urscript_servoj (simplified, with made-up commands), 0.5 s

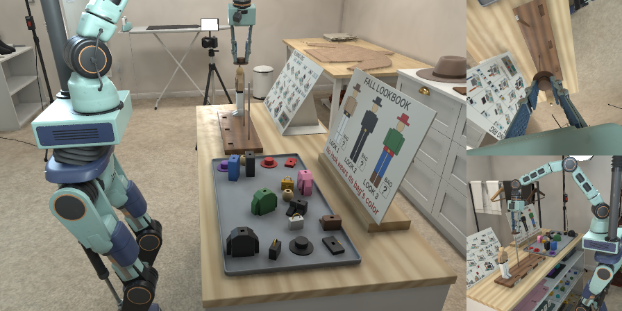R joints -29 29 1 83 10 62 119, 499 329 313, 0 20 -98, -100 6 1, 30. Torso joints 418. Base. Camera 319 -1039 586, 9 89 -45, 99 -11 -2
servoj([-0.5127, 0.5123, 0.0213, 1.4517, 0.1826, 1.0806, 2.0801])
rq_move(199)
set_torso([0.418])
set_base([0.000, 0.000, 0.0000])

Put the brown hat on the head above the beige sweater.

servoj([-0.6289, 0.7902, 0.0967, 1.0219, 0.1204, 1.2192, 2.1100])
rq_move(212)
set_base([0.000, 0.000, 0.0003])
